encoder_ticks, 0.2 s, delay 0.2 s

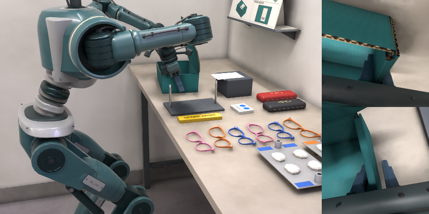R joints 97 4 -106 98 -104 82 -66, 434 32 24, 32 -11 -94, -31 -95 1, 29. L joints 110 54 -124 108 82 -52 38, 505 246 29, 34 -12 -93, 31 95 -1, 11. Torso joints 256. Base. Camera -207 -1229 484, 37 85 -36, 91 -40 -1
3147,2098,842,3167,862,2979,1300,29,3295,2667,633,3278,2985,1459,2479,11,256,0,0,2048

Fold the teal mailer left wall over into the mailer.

3148,2100,844,3162,865,2979,1293,50,3262,2655,633,3260,2973,1474,2483,6,255,0,0,2048
